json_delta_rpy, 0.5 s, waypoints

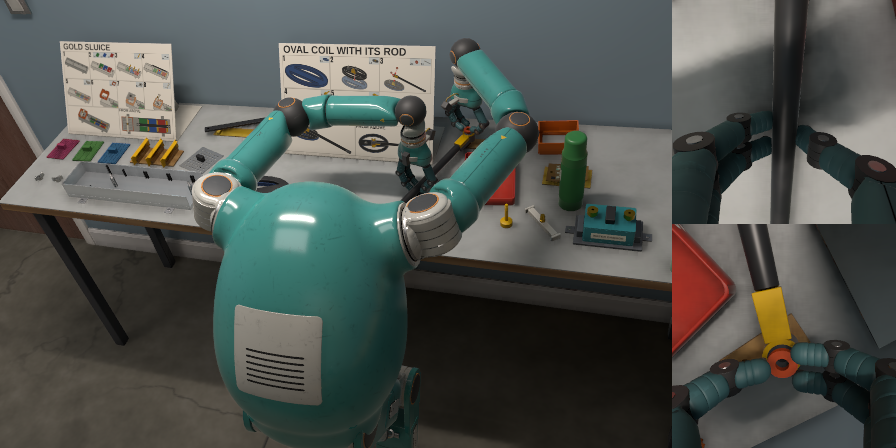R 649 -204 49, 0 1 -100, 52 85 0, 14, tips 0 -18 130, 12 13 131, -12 13 131. L 433 -116 31, 1 2 -100, -39 -92 -2, 13, tips 0 15 145, 12 -14 146, -12 -14 146. Base. Camera -858 -512 1234, 65 32 -69, 30 -94 -16

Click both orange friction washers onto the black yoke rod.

{"right": {"position": {"x": 1.0, "y": -0.1, "z": -4.4}, "grip": 0.00, "thumb": {"thumb_x": 0.0, "thumb_y": 4.6, "thumb_z": -2.6}, "index": {"index_x": 0.0, "index_y": -3.4, "index_z": -1.6}, "middle": {"middle_x": 0.0, "middle_y": -4.1, "middle_z": -2.2}}, "left": {"position": {"x": 0.0, "y": 0.1, "z": 0.3}, "rotation": {"roll": 0.0, "pitch": 0.1, "yaw": 0.0}, "grip": 0.00, "thumb": {"thumb_x": 0.0, "thumb_y": -27.2, "thumb_z": -14.1}, "index": {"index_x": 0.0, "index_y": 22.9, "index_z": -10.9}, "middle": {"middle_x": 0.0, "middle_y": 23.8, "middle_z": -11.9}}}
